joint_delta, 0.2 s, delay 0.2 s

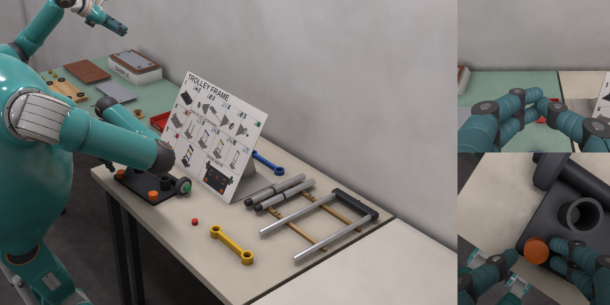R joints 59 24 -68 112 51 -96 142, 323 11 801, 10 5 -99, 62 -78 2, 34, tips 0 -26 146, 12 26 146, -12 26 147. L joints 49 55 -2 119 51 -95 122, 543 298 1140, 77 -9 -63, -11 -99 1, 0, tips 0 9 143, 12 2 144, -12 2 144. Torso joints 485. Base. Camera -416 -1443 1823, 54 66 -52, 77 -64 -1

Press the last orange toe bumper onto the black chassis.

R487499491488486517493501t500500500i500500500m500500500 L498500500500500501500500t500500499i500500499m500500499 B500500500
